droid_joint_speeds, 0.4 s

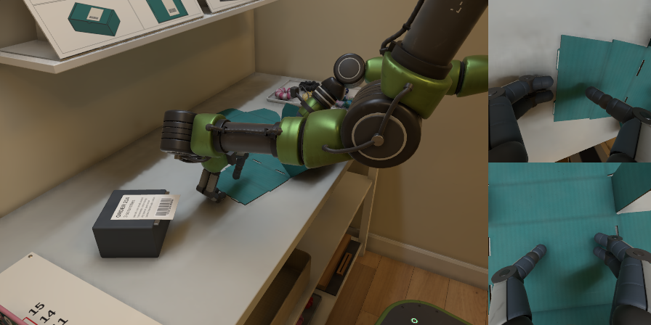R joints -22 -2 92 28 -52 93, 539 -28 803, 51 -8 -86, -6 -100 6, 72, tips 0 -45 146, 12 45 147, -12 44 147. L joints 19 12 73 54 -98 71, 531 242 789, 10 -27 -96, 1 -96 27, 43, tips 0 30 130, 12 -30 130, -12 -30 131. Torso joints 672. Base. Camera -5 747 1289, 59 -62 -51, -74 -67 -4

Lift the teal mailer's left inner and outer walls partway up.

[0.00, 0.00, 0.00, 0.00, 0.00, 0.00, 0.38, 0.000, 0.000, 0.000, 0.000, 0.000, 0.000, 0.000, 0.000, 0.000, -0.05, -0.02, 0.06, 0.01, 0.02, 0.06, 0.66, 0.000, 0.000, 0.000, 0.000, 0.000, 0.000, 0.000, 0.000, 0.000, 0.000, 0.000, 0.000, 0.000]
